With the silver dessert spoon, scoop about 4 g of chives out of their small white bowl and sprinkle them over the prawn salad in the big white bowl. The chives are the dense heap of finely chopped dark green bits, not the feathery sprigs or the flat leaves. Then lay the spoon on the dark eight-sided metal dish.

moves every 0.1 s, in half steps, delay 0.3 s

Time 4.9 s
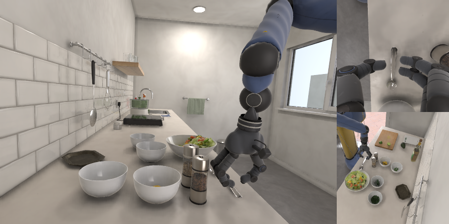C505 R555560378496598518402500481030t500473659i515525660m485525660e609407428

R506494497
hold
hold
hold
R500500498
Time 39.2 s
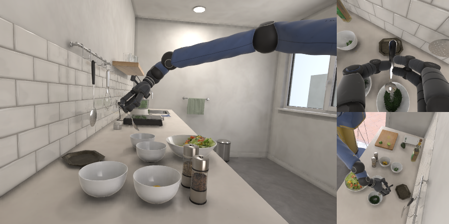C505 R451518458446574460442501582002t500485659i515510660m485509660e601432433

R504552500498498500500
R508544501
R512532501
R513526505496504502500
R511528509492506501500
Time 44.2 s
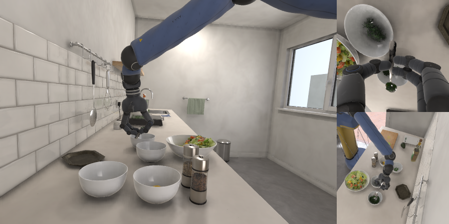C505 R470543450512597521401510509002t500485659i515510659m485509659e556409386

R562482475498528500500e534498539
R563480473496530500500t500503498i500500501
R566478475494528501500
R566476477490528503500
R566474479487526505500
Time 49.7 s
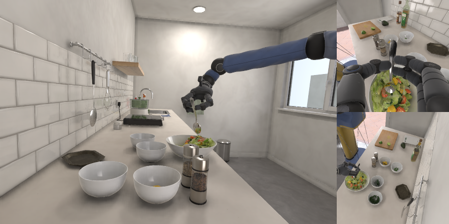C505 R530512444462554425413506548002t500485659i515511660m485509660e665433447

R444484504511508493500e446504502
R442486504513508495500e440516502
R446490504512508497500e446526504
R456492503510506497500e452524503
R462494504508506499500e454514499
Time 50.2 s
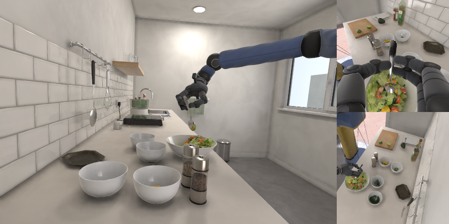C505 R521509445462560429415507552002t500485659i515510660m485509660e658432447

R462494502508506499500e455508497
R460496502508506499500e455502495
R460498502506506499500
R458500502506506499500
R460500502506504499500
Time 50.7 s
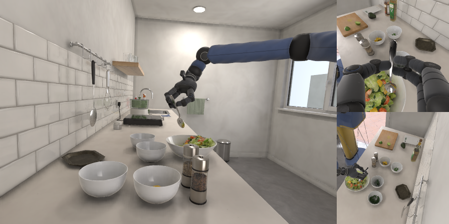C505 R508509448460567437418505557002t500485659i515510660m485509660e647436447

R458500502508506501500
R452502503508506501500
R448504506508506501500
R446504506508508501500
R444506506508508501500
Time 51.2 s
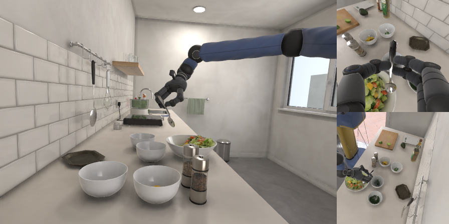C505 R496510450459571443420502561002t500485659i515510660m485509660e636432445

R438508507508508501500
R436510505508508503500
R432510507508508503500
R431510509510508503500
R426512508510508503500
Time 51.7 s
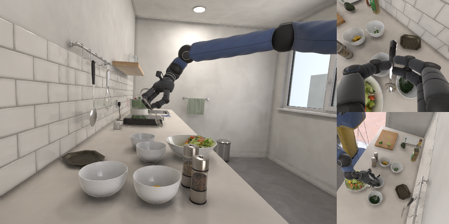C505 R480513452456575450424499565002t500485659i515510660m485509660e622428440

R426514508510510503500
R429514510508510503500
R434512507509508505500
R454510505506506503500
R480500502504504504500
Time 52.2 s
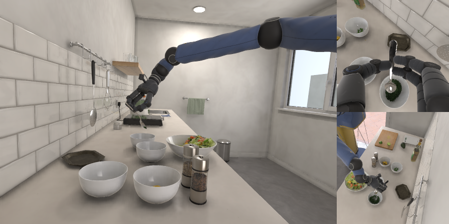C505 R460518456453578459428493569002t500485659i515510660m485509660e604428433

R498494500
hold
hold
hold
hold
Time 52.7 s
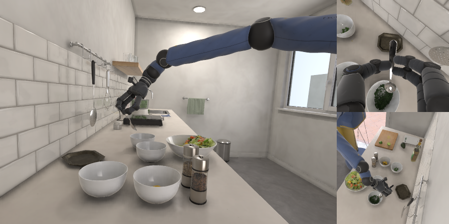C505 R449521458450579464431489572002t500485658i515510660m485509660e595430430

R504494500
hold
hold
hold
hold
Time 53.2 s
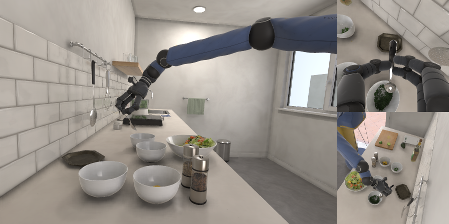C505 R449521458450579464431489572002t500485658i515510660m485509660e595430430

hold
hold
hold
hold
hold
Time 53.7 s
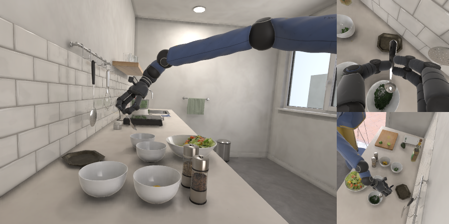C505 R449521458450579464432489572002t500485658i515510660m485509660e595430430

hold
hold
hold
hold
hold
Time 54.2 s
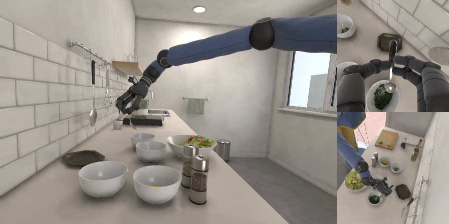C505 R449521458450579464432489572002t500485658i515510660m485509660e595430430

hold
hold
hold
hold
hold
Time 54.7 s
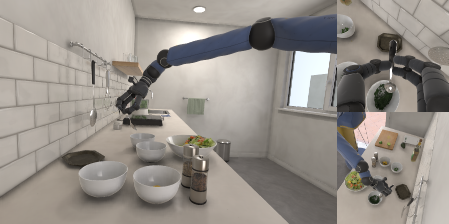C505 R449521458450579464432489572002t500485658i515510660m485509660e595430430

hold
hold
hold
hold
Rt500503499i500498500m500497499
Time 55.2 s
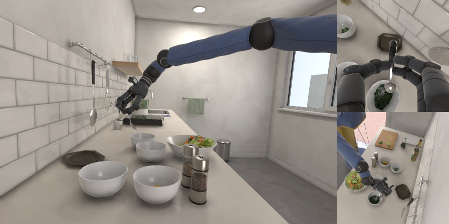C505 R449521458450579464432489572002t500485658i515510660m485509660e595430430

hold
hold
hold
hold
hold
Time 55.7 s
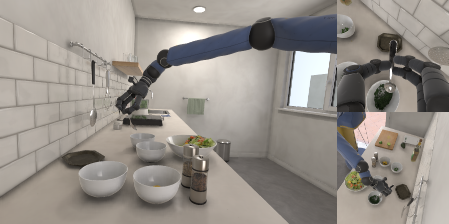C505 R449521458450579464432489572001t500486659i515510660m485509660e595430430

hold
hold
hold
hold
hold
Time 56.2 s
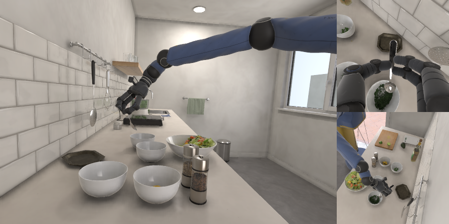C505 R449521458450579464432489572001t500486659i515510660m485508660e595430430

hold
hold
hold
hold
Ri500497499m500496497
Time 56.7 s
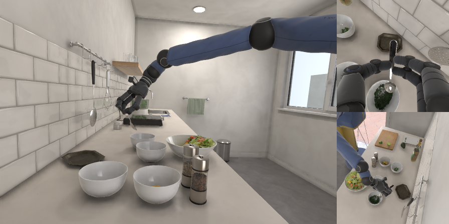C505 R449521458450579464432489572001t500486659i515510660m485508660e595430430

hold
hold
hold
hold
hold
